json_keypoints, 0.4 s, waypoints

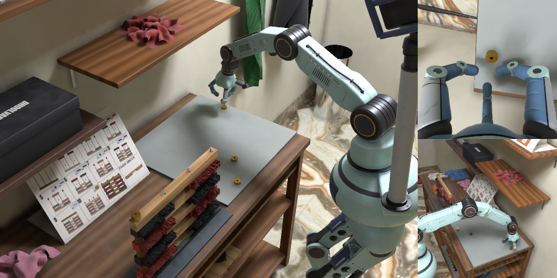R 526 -454 60, 17 -13 -98, 73 68 4, 33, tips 0 -26 134, 21 12 132, -21 12 132. Base. Camera 307 1406 1289, 12 -78 -61, -99 -14 -1
{"arm": {"points": [504.8, -438.4, 177.3, 506.0, -472.2, 59.1, 545.3, -436.0, 61.2], "thumb": [0.0, -25.7, 133.7], "index": [21.0, 12.4, 132.2], "middle": [-20.9, 11.9, 132.2]}, "base": [0.0, 0.0, 0.000]}

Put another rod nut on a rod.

{"arm": {"points": [509.7, -441.3, 173.1, 504.6, -470.9, 53.3, 520.8, -414.7, 53.0], "thumb": [0.0, -27.1, 132.6], "index": [23.7, 13.9, 132.3], "middle": [-23.5, 13.4, 132.3]}, "base": [0.0, 0.1, 0.000]}
